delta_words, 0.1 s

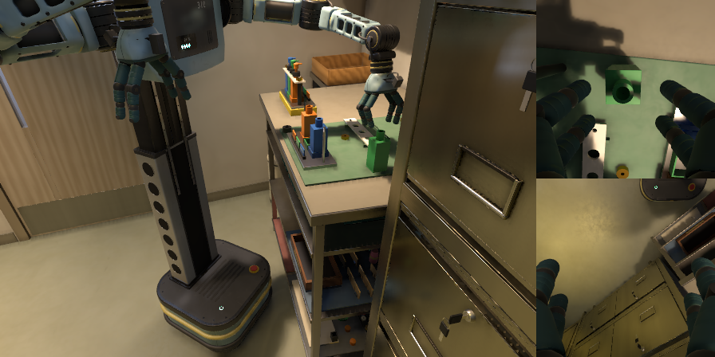R -229 194 618, 0 100 0, 53 0 85, 112, tips 19 -66 131, 19 66 131, -19 66 131, -19 -66 131. L 303 375 904, 4 98 -19, -97 -1 -23, 60, tips 19 38 131, 19 -38 131, -19 -37 131, -19 37 131. Base. Camera 1402, -3 52 85, 100 6 0

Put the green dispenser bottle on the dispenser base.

R left 1 away 1 L right 5 down 3 near 4 tipnear 1 tipright 1 open 1i500500500m500500500 B500500500
